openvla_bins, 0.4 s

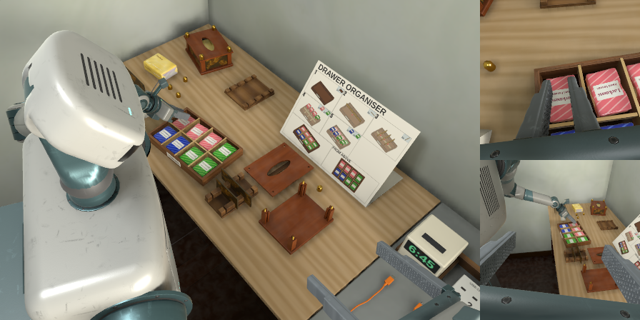R 170 165 669, -50 -41 77, 87 -28 41, 128. L -209 -167 1601, 47 10 88, 71 55 -44, 24. Base. Camera 1205, 0 -63 -78

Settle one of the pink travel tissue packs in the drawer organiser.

128 128 128 128 128 128 255 128 133 133 128 128 128 48 128 128 128
